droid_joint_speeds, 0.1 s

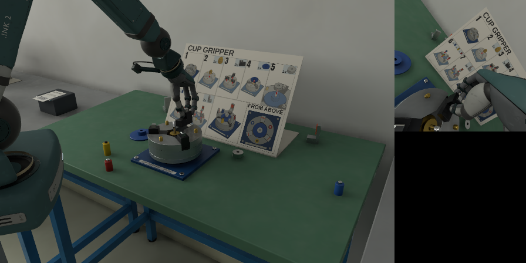R joints -31 17 119 11 -17, 489 262 124, 4 -18 -98, 71 69 -9, 22, tips 15 28 124, 24 65 125, 6 64 126. Torso joints 626. Base. Camera 303 -649 505, 21 88 -43, 97 -25 -3

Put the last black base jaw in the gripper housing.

[-0.01, 0.03, 0.00, -0.02, 0.01, 0.92, 0.000, 0.000, 0.000, 0.000, 0.000, 0.000, 0.000, 0.000, 0.000, 0.000, 0.000, 0.000, 0.00]
